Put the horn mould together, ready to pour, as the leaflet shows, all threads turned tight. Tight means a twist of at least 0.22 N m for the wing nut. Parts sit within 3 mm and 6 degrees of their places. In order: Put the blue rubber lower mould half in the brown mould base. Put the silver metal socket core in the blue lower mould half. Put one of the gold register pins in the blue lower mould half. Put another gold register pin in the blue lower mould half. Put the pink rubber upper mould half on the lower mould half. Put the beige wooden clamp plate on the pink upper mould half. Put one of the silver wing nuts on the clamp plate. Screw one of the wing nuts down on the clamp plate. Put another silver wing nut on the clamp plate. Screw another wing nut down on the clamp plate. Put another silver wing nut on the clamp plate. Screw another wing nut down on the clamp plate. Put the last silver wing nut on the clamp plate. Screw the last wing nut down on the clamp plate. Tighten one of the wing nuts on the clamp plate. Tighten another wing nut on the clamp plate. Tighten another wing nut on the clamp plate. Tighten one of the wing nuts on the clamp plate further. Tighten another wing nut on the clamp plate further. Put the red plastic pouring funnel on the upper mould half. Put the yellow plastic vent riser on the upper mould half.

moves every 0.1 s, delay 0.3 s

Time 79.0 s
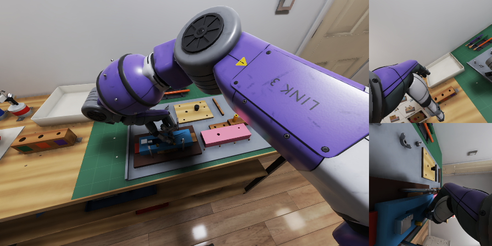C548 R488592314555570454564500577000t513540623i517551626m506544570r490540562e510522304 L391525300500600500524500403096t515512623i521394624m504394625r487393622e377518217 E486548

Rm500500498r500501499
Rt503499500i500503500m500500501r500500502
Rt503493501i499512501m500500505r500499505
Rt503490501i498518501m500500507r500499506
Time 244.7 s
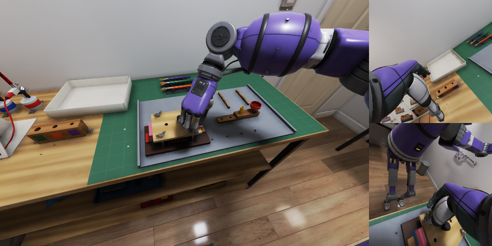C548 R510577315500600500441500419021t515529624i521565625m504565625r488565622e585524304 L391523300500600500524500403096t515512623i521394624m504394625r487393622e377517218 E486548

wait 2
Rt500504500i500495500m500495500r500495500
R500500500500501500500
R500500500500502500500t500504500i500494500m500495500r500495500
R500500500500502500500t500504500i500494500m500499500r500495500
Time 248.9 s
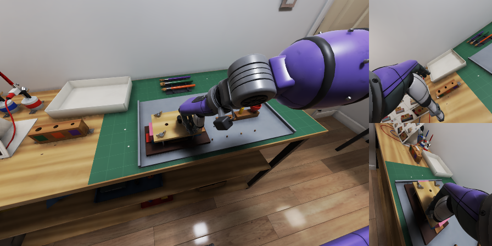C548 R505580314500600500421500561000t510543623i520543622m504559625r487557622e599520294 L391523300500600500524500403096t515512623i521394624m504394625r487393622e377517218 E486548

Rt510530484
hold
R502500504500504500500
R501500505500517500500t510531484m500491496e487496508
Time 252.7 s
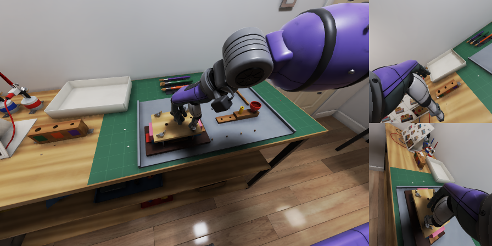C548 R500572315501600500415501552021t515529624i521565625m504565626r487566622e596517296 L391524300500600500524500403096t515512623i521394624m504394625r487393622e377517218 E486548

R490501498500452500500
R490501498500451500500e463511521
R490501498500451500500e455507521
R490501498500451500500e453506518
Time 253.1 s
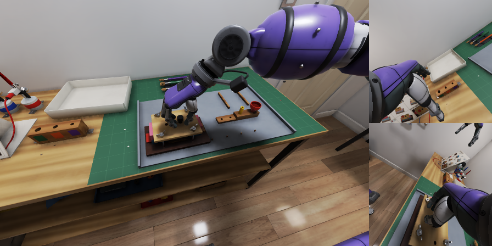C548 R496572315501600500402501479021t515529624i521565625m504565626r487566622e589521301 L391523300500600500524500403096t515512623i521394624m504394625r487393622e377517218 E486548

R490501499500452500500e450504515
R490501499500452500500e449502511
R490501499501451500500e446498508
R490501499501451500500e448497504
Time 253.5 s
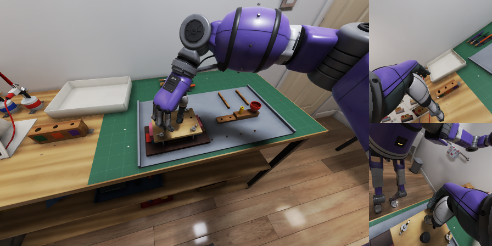C548 R492573314500600500442500419021t515529624i521565625m504565626r487566622e571525310 L391523300500600500524500403096t515512623i521394624m504394625r487393622e377517218 E486548

R490501498501453499500e451489500
R492502499501460499500e462479496
R494503500501469500500e471484496
R497503500501482500500e486493497
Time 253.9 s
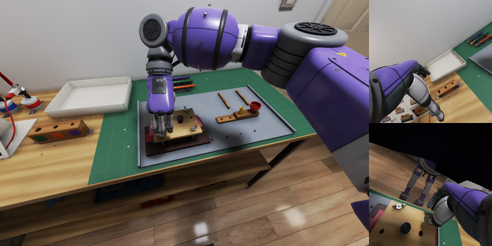C548 R487573314499600499511499401021t515529624i521565625m504565626r487566622e549525314 L391524300500600500524500403096t515512623i521394624m504394625r487393622e377517218 E486548

R499502500501493500500
hold
hold
R501505499500505500500
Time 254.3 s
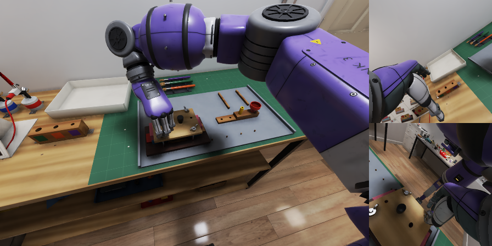C548 R485574313500600500554500416021t515529624i521565625m504565626r487566622e536520312 L391524300500600500524500403096t515512623i521394624m504394625r487393622e377518218 E486548

R501511499500508500500
R501514500
R501513500
R500508500
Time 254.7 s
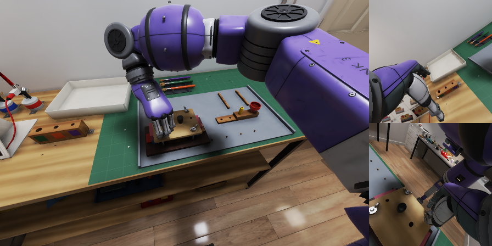C548 R484575313500600500555500416021t515529624i521565625m504565626r487566622e536521312 L391524300500600500524500403096t515512623i521394624m504394625r487393622e377518217 E486548

hold
R500500500
hold
R500500500500501500500t500501500i500498500m500497500r500497500
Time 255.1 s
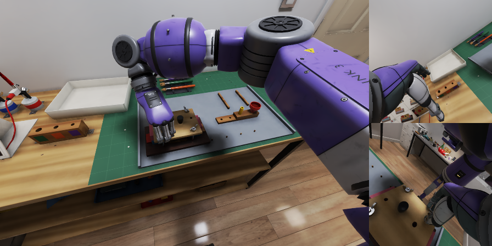C548 R485581313500600500550500413021t515529624i521565625m504565626r487566622e537524313 L391524300500600500524500403096t515512623i521394624m504394625r487393622e377518217 E486548

Rt500503500i500496500m500495500r500495500
R500500500500501500500i500495500m500494500r500495500
R500500500500502500500t500504500i500495500m500494500r500494500
R500500500500502500500t500504500i500495500m500494500r500494500
R500500500500503500500i500495500m500499499r500494500
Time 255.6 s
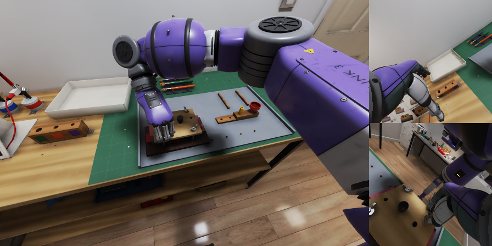C548 R485581313500600500549500413016t515531624i521562625m504562626r487562622e537524313 L391524300500600500524500403096t515512623i521394624m504394625r487393622e377518217 E486548

R500500500500503500500t500504500i500495500m500500499r500494500
R500500500500504500500t500504500i500495500r500495500
R500500499500508500500t500504500i500495500r500499499
R501501497500527500500t500502499i500498499m500498499r501497499e520499502
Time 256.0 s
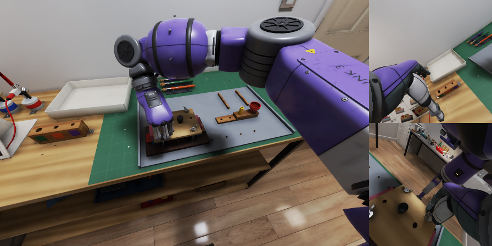C548 R485581313500600500546500411008t515535624i521556625m504559626r487556622e538524313 L391524300500600500524500403096t515512623i521394624m504394625r487393622e377518218 E486548

R501501496500543500500t501507498i500497498m500496499r501496499
R501499497499532500500t502512495i500495497m500495498r501497499
R501499500499513501500t502512495r501496498
Rt502512496i499494498m500495498r500496498
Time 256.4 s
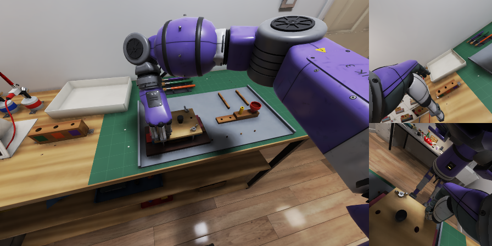C548 R485580312500600501519500402004t515537624i521552625m504559625r487555622e542523313 L391524300500600500524500403096t515512623i521394624m504394625r487393622e377517217 E486548

hold
R500499500500503500500i499493497r500497499
R499500499500517500500e514496499
R499500497501533500500
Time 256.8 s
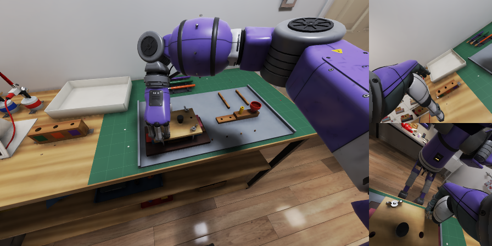C548 R485580311500600500499500400000t515540623i521552625m504558625r487553622e550524314 L391523300500600500524500403096t515512623i521394624m504394625r487393622e377517218 E486548

R499500497501541500500
R498500498500539500500e534494494
R498499499500525501500
hold
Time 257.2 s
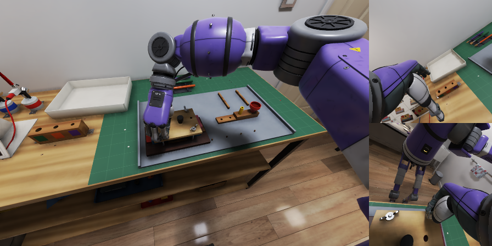C548 R485580310500600500467500406000t515540623i521552624m504558625r487553622e556523313 L391524300500600500524500403096t515512623i521394624m504394625r487393622e377518218 E486548

hold
R500500501500500500500
R500500501500503500500
R499500500500518500500
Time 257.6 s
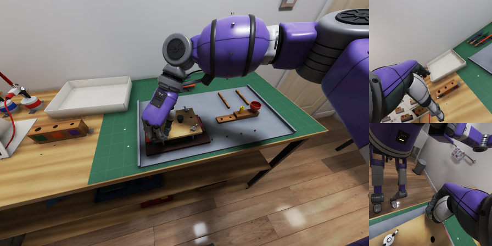C548 R485580309500600500441500419000t515540623i521552624m504558625r487553622e565521311 L391523300500600500524500403096t515512623i521394624m504394625r487393622e377517218 E486548

R497500499500533500500e523487493
R497500499500541500500i500496499r501495498
R496500500500539500500
R497500500500525501500
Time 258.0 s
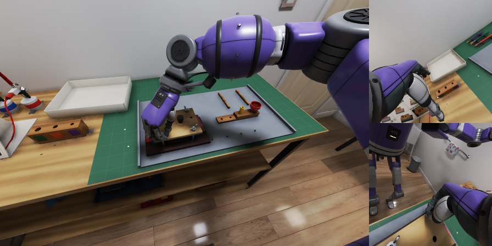C548 R484580309500600500427500431001t514539624i521551624m504558625r487555623e568521311 L391523300500600500524500403096t515512623i521394624m504394625r487393622e377517218 E486548

R500500501500509501500
R500500501500502500500
Rt504514495i499499499r501493497
hold
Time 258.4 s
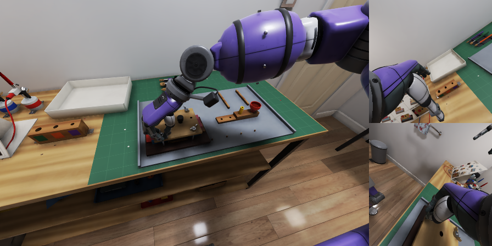C548 R483580308499600500405499469001t514537624i521549624m504558625r487556623e575514307 L391524300500600500524500403096t515512623i521394624m504394625r487393622e377517218 E486548

R500500502501503500500t505517494i499497499m500495498
R499501502501514499500t506527488i499491496m500492497r501491496e499482496
R497501501500526499500t507532484i499488494m501490495e494464492
R498501501500527500500t506531484i499486493
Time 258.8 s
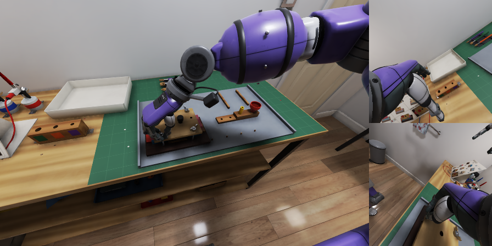C548 R483580308500600500405499469001t514537624i520550624m504558625r487556623e576514307 L391523300500600500524500403096t515512623i521394624m504394625r487393622e377517218 E486548

R500500502500516500500m501490496e492474493
Ri501487494r502491496
Ri498491496
Rt507531484i499502501m500488494r502488495
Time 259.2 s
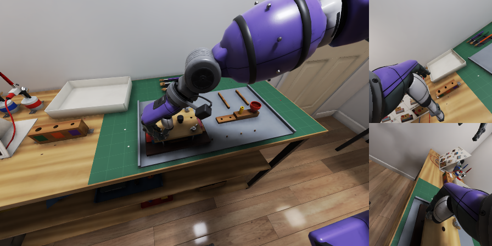C548 R482580308500600500400500500000t514539624i520549624m505557625r487556623e574503304 L391524300500600500524500403096t515512623i521394624m504394625r487393622e377517218 E486548

R500501502500505500500
R499501503500515499500e495492498
R498501502500523499500t508531484i500500501m500486494e497498500
R497501502500528499500e501513505
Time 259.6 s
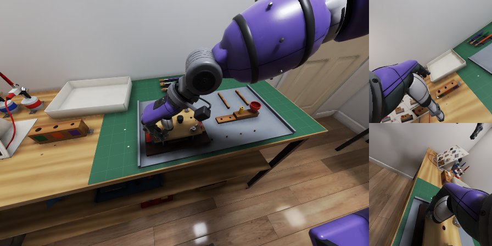C548 R482580308500600500400500502000t513540623i520542621m504558625r487557623e573500304 L391524300500600500524500403096t515512623i521394624m504394625r487393622e377518218 E486548

R497501504500534499500e498521509
R498501504500531500500t509530485i499490495r502490495
R499501504500517500500
R501501504500506500500
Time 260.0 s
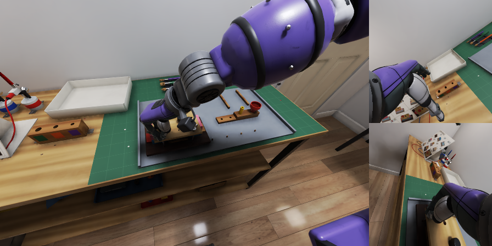C548 R481580308500600500407500536000t513541623i520543622m503558626r487555623e572500304 L391523300500600500524500403096t515512623i521394624m504394625r487393622e377517218 E486548

R502501503
Rt512533483r501490495
R501501503500508499500
R500501505500523499500
